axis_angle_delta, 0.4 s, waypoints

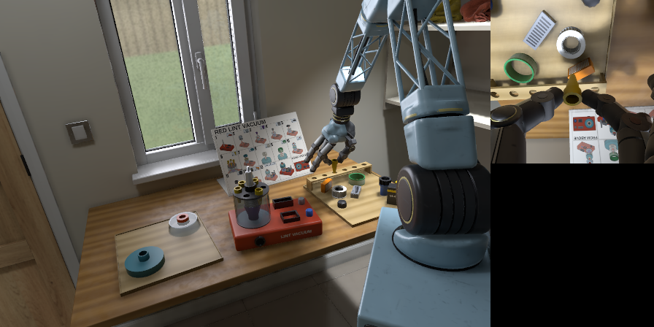R 385 -567 156, 16 -19 -97, 77 63 0, 21, tips 0 -23 175, 30 103 172, 0 21 178, -30 103 173. Base. Camera 119 649 699, 44 -80 -40, -89 -44 -10

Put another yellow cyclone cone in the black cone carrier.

position: 4.6 9.0 3.2; rotation: 0.03 0.00 -1.00 12.9; gripper: 0.7; thumb: 0.0 0.6 -0.2; index: 0.0 -0.8 0.4; middle: 0.0 -1.1 -0.4; ring: 0.0 -0.9 0.3
base: 0.0 0.0 0.0
